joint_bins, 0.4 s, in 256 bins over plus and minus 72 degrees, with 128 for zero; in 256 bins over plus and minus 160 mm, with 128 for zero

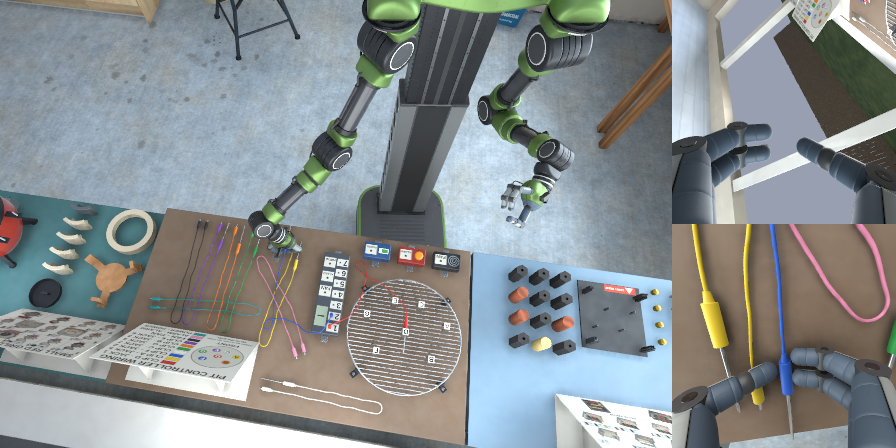R joints 51 24 45 26 -94 44, 397 -544 849, -1 -6 -100, -16 -99 6, 13, tips 0 -15 127, 12 15 131, -12 15 130. L joints 14 -21 145 39 -69 -78, 459 120 1336, 61 -78 13, 56 31 -77, 23, tips 0 21 129, 12 -20 131, -12 -20 131. Torso joints 823. Base. Camera 970 -330 2389, -41 -1 -91, -2 100 0

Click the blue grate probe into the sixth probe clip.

128 128 128 128 128 128 19 128 127 127 128 123 128 128 128 128 128 128 128 128 128 128 46 128 128 128 128 128 128 128 128 128 128 128 128 128
